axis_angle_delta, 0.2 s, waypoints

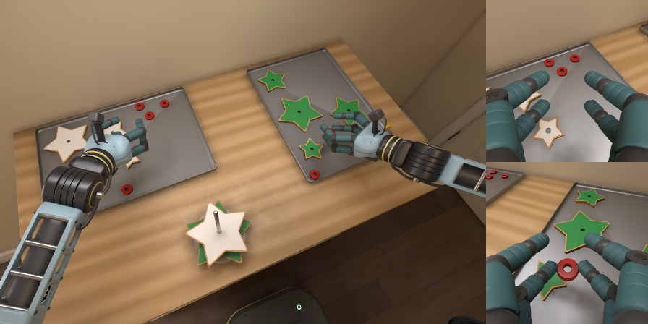R 542 -246 96, 83 34 -44, 38 -93 0, 36, tips 19 -26 131, 19 26 131, -19 20 134, -19 -19 133. L 686 231 133, 78 -37 -50, -42 -91 0, 36, tips 19 26 131, 19 -26 131, -19 -28 132, -19 29 131. Base. Camera 270 129 668, 41 -19 -89, -37 -93 4

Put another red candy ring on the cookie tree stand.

right position: -5.1 12.8 5.8; rotation: 0.01 0.00 1.00 19.9; gripper: 3.6; thumb: 0.0 0.1 0.0; index: 0.0 0.0 0.0; middle: 0.0 -0.4 -0.1; ring: 0.0 0.4 -0.1
left position: 0.0 0.1 0.0; rotation: 0.79 -0.61 -0.04 0.1; gripper: 3.6; thumb: 0.0 0.0 0.0; index: 0.0 -0.1 0.0; middle: 0.0 0.1 0.1; ring: 0.0 0.0 0.0
base: 0.0 0.0 0.0
